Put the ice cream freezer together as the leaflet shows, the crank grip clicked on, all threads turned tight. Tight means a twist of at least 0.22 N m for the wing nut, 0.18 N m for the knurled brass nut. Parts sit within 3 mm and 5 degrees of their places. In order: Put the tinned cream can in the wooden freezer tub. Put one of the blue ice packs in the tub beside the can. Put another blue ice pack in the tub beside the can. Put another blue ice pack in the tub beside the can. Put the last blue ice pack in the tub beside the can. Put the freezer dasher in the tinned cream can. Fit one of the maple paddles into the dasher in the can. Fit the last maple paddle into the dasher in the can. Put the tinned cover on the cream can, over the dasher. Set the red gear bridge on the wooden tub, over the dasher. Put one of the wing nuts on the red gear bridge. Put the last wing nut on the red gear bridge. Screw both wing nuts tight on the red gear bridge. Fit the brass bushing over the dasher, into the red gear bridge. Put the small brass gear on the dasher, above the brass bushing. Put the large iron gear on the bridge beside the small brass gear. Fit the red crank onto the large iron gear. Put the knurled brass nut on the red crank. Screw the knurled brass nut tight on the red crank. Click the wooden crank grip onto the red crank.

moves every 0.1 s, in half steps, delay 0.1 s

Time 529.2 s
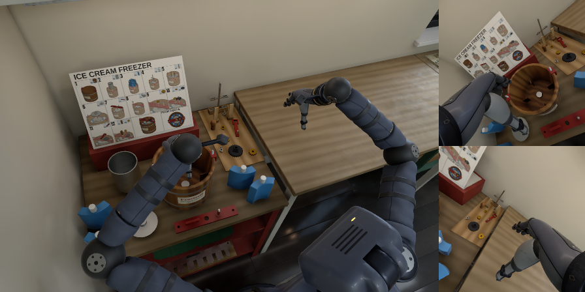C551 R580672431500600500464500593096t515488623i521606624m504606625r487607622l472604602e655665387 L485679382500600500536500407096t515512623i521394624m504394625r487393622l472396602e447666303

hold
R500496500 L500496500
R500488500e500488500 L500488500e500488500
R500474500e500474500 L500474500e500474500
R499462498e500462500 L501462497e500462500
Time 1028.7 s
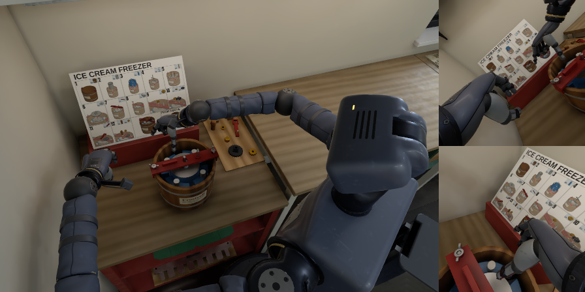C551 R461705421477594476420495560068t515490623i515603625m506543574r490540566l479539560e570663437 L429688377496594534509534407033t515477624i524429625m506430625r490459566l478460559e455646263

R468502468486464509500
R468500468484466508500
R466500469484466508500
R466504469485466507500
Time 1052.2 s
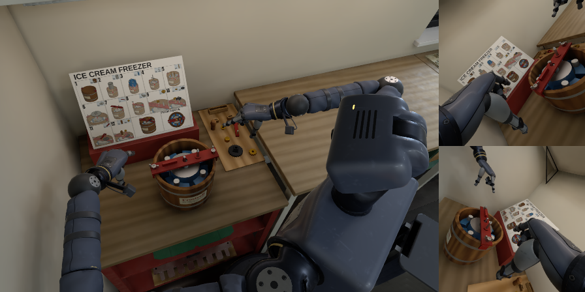C551 R531687423458591504410458507069t515489623i515603625m506543574r490540566l479539560e651645437 L442690379505595532480532408068t515510624i515396624m506457575r490459566l478460559e455650267

L551512508496540499500
L552510510496538499500
L554512509498538501500
L554510509498538501500e498506539
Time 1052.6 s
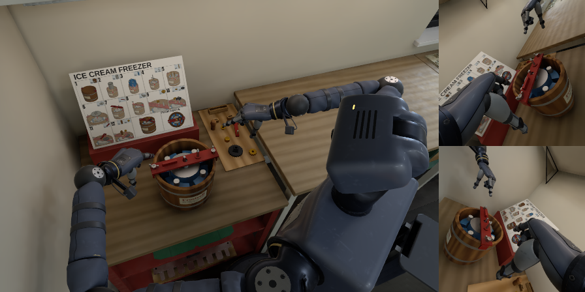C551 R531687423458591504410458507069t515489623i515603625m506543574r490540566l479539560e651645437 L453693381514595527453530417068t515510624i515397624m506457575r490459566l478460559e455653274

L553510507496538501500e499502540
L553510507496538501500e500504544
L554512509498538501500e503508546
L554512509499538503500e503508547
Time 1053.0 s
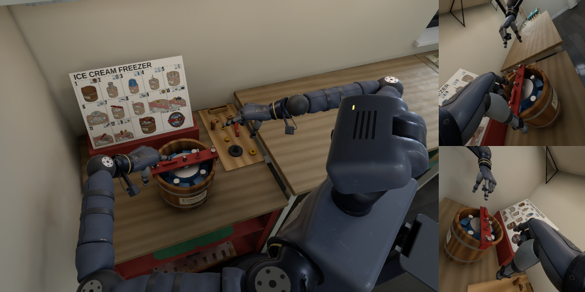C551 R531687423458591504410458507069t515489623i515603625m506543574r490540566l479539560e651645437 L465695382520596520431528433068t515510624i515397624m506457575r490459566l478460559e455655282

L554510509499538503500e505506547
L554510509499538503500e507504551
L554510509499538503500
L553512507499538503500
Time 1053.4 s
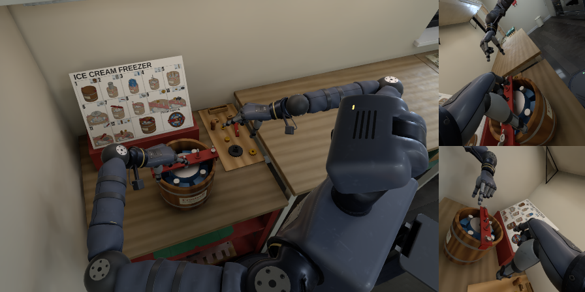C551 R531687423458591504410458507069t515489623i515603625m506543574r490540566l479539560e651645437 L478698384523597512413526458068t515510624i515397624m506457575r490459566l478460559e456656295

L555512507499540503500
L556510509499540503500
L554510511499538503500
L554510509499538503500e519498557
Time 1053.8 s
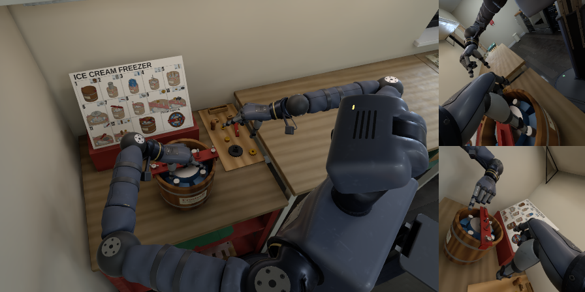C551 R531687423458591504410458507069t515489623i515603625m506543574r490540566l479539560e651645437 L489700385524597506405525482068t515510624i515397624m506457575r490459566l478460559e459658304

L553512507499536503500e520496554
L540520506499528503500
L525526504500518500500
L511518501500508500500
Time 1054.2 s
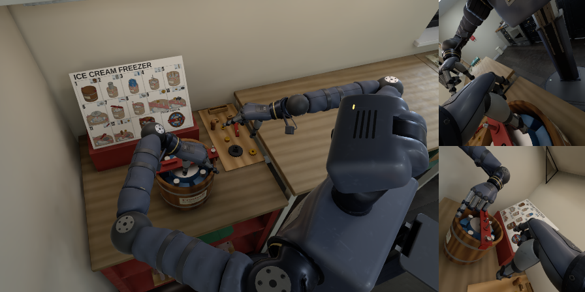C551 R531687423458591504410458507069t515489623i515603625m506543574r490540566l479539560e651645437 L500704387522597499403522508068t515510624i515397624m506457575r490459566l478460559e464659316

L504506499
hold
hold
L500514500
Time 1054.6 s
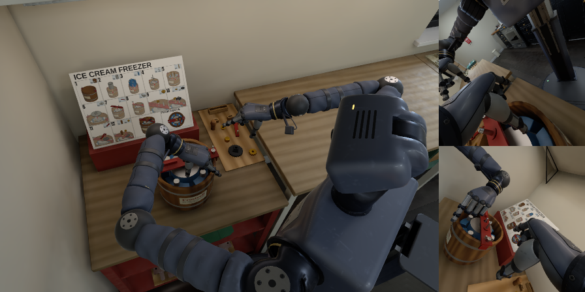C551 R531687423458591504410458507069t515489623i515603625m506543574r490540566l479539560e651645437 L501706387522597498403522510068t515510624i515397624m506457575r490459566l478460559e464659317

L500530500499500498500
L500538500
L500538500
L500538500
